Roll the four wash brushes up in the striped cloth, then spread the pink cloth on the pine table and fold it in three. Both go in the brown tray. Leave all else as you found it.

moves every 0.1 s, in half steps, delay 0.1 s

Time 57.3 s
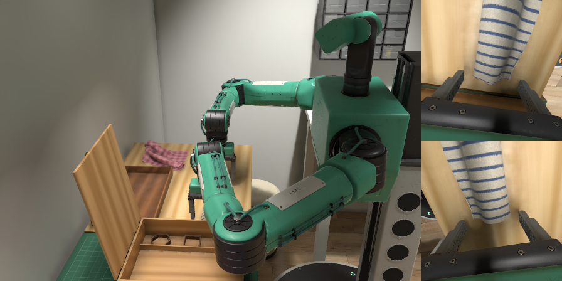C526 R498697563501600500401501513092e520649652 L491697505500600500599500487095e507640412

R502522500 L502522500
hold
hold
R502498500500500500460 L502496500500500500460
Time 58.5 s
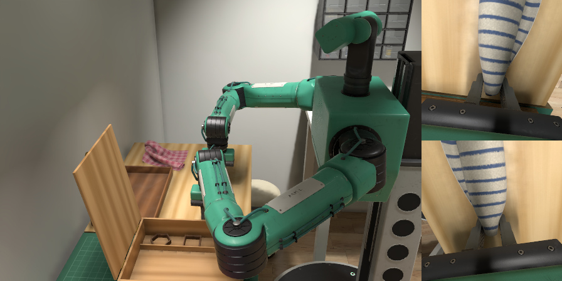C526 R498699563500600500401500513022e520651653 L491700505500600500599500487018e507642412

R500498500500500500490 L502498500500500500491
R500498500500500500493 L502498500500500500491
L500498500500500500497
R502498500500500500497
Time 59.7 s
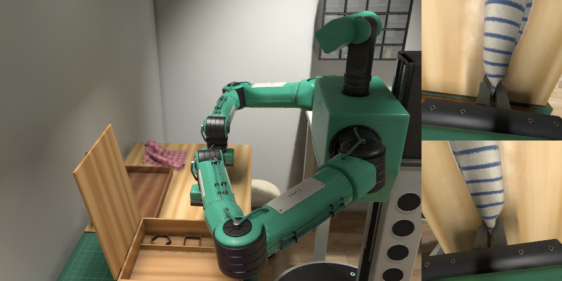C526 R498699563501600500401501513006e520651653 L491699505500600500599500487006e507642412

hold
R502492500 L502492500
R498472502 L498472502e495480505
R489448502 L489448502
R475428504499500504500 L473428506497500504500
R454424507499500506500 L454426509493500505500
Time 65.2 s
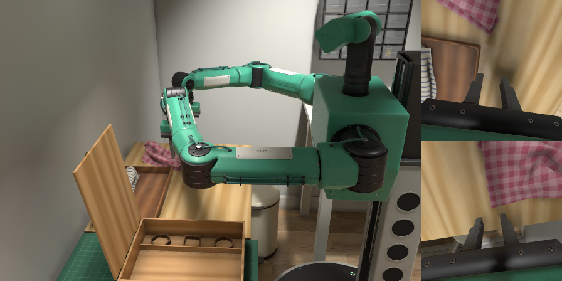C526 R469681626501600500401501511030e544638679 L465676572500600500599500489030e487634481

hold
hold
hold
R497520491500498502500e493502495
R492544487502496502500
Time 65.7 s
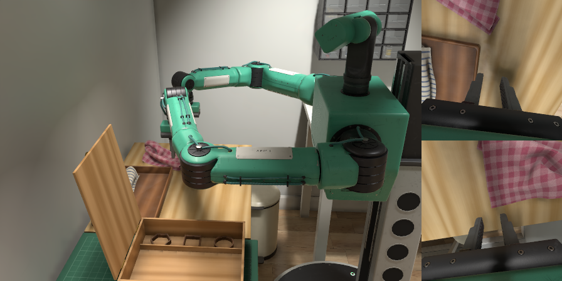C526 R469681626500600500401500511030e544638679 L466676571500600500599500489030e487634481

R492564487502496502500
R494568489
R499560494500498502500
R501544494
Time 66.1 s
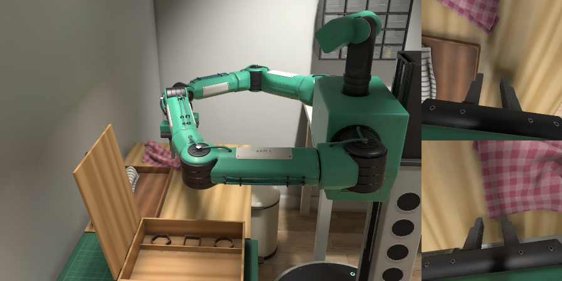C526 R467695624500600500400500509030e543643678 L465676571500600500599500489030e487634481

R501522496
hold
hold
hold
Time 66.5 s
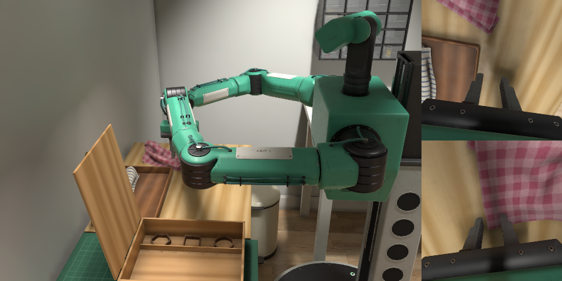C526 R467699624499600500400499508030e543645677 L466676571500600500599500489030e487634481

R502498498
R502502498
R502504498
R502504498
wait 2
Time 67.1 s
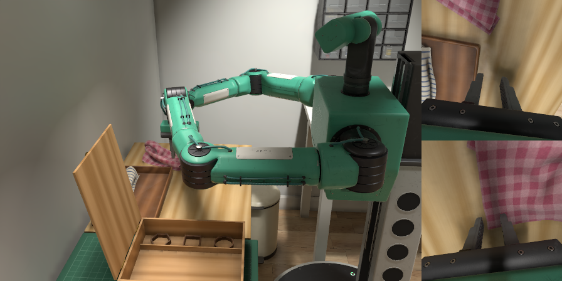C526 R467700624498600500400498508030e543645678 L466676571500600500599500489030e487634481

R500504500500500500493
R496504499
R494504499500500498491
R492504499
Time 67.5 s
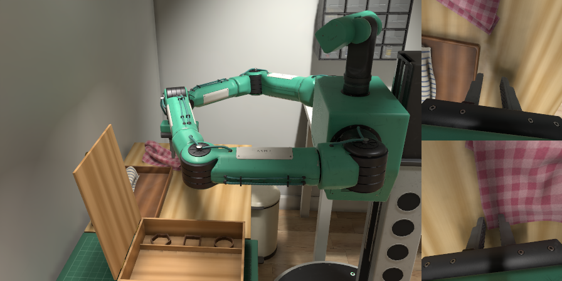C526 R466700624498600500400498508015e543645677 L466676571500600500599500489030e487634481

R492504499500500498492
R492502499500500500493
R494504499500500500495
R494502499
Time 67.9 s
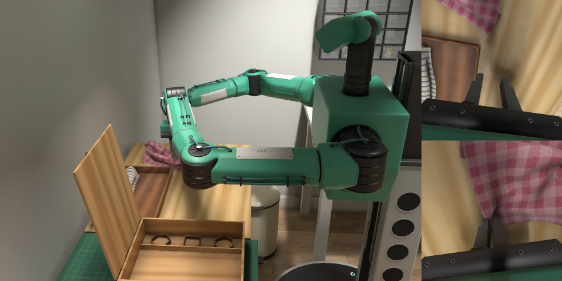C526 R464700624499600500400499508002e542645676 L466676571500600500599500489030e487634481

R494502499
hold
hold
hold
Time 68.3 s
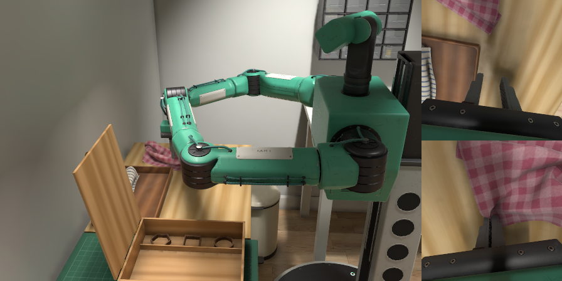C526 R463700624499600500400499508002e541645676 L466676571500600500599500489030e487634481

R510488504 L509500509500504500500
R519470507 L514504525500508500500e502496523
R526452512 L521506536500512500500
R532442515 L526504543500512500500
R536440516 L529506547500510500500
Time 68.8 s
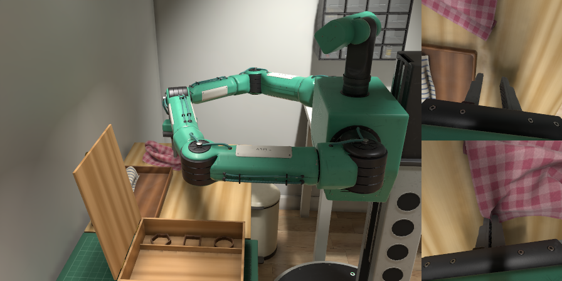C526 R467693626498600500400498508002e545642679 L468678577500600500599500483030e488633487

R537446520 L528508551502510500500
R545458525 L530508553502510500500
R550470530e544480527 L528508551500510500500
R555478533e550482528 L527508547500510502500
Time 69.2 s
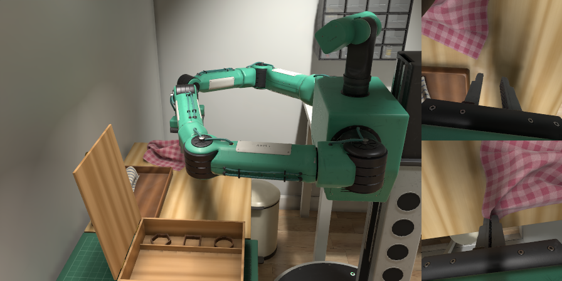C526 R475684631499600500400499508002e553638684 L474680588500600500597500476030e490634497

R555484535e552490527 L524506540500510502500
R551490533 L519504531500510500500
R544492527 L514502525500510500500
R528496517 L508502511
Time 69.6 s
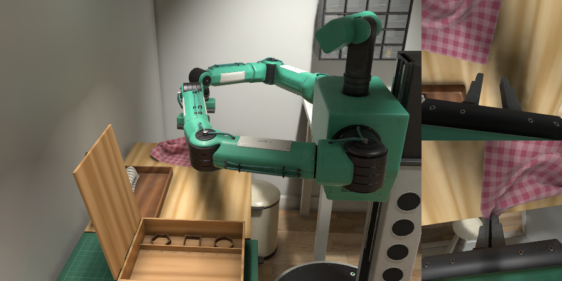C526 R487681639498600500400498508002e564637690 L479681597500600499595500468030e492634504

L504500503502502500500
hold
hold
R502496498
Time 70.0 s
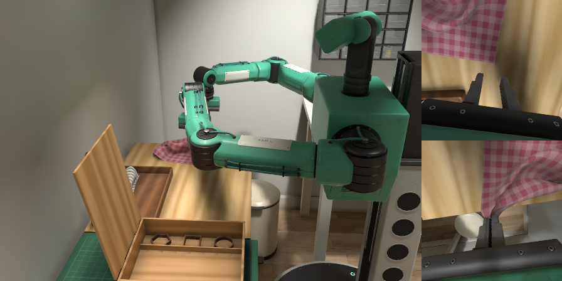C526 R488681640499600500400499508002e566637690 L479681597500600500595500467030e492635504

hold
L504504503
L506524515
L508546526500498502500
